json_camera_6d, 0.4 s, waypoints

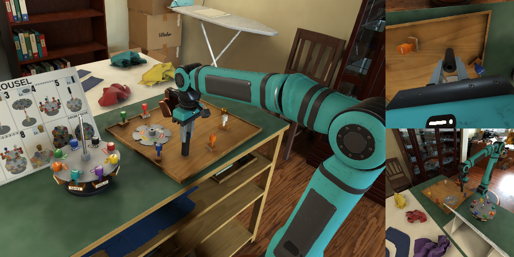R -23 28 1105, -7 85 53, -59 39 -70, 27. Camera 1523, 7 -85 -53
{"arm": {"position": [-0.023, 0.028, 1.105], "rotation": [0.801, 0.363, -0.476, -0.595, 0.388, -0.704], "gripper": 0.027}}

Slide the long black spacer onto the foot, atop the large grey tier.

{"arm": {"position": [-0.047, -0.050, 1.038], "rotation": [0.806, 0.360, -0.470, -0.588, 0.391, -0.708], "gripper": 0.000}}
